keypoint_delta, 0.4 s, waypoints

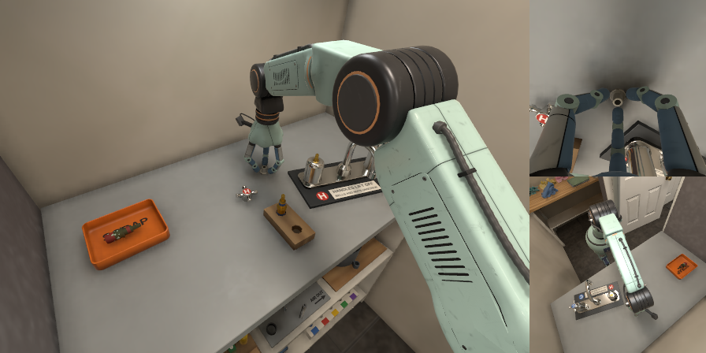R 21 466 602, 0 100 0, 91 0 41, 29, tips 0 -22 147, 20 11 146, -19 11 147. Base. Camera 490, 3 64 77, 100 -5 0

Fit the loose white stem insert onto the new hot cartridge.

R500502500516500507484500493t500509500i493496501m509495500
